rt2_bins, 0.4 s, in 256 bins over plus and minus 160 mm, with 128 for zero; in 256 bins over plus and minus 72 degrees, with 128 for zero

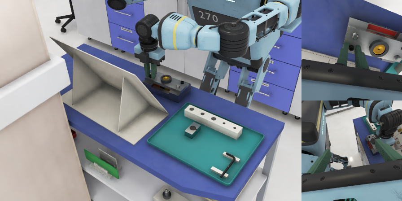R 261 -233 350, 8 88 -46, 100 -8 3, 110. L 451 -91 67, 1 -1 -100, -11 99 -1, 17. Base. Camera 1270 663 839, -57 -53 -63, -65 76 -6

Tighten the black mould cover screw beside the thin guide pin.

0 128 128 128 128 128 128 0 128 128 128 128 129 214 215 128 128 128
